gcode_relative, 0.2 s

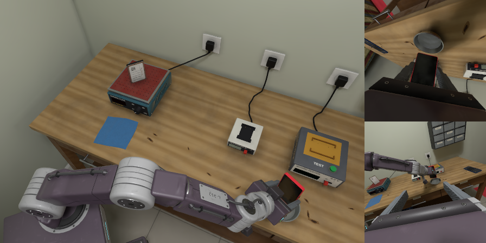R 363 -197 266, 73 60 -33, 62 -78 -4, 110. L 691 -4 115, 79 13 -60, -23 97 -9, 67. Camera 305 -163 888, 20 55 -81, 94 -35 -1

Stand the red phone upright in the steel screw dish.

T1 G91 G1 X0.0 Y-0.5 Z-0.1
T2 G91 G1 X5.0 Y-7.7 Z-11.0 A3.7 B-0.7 C-0.6 S57.3
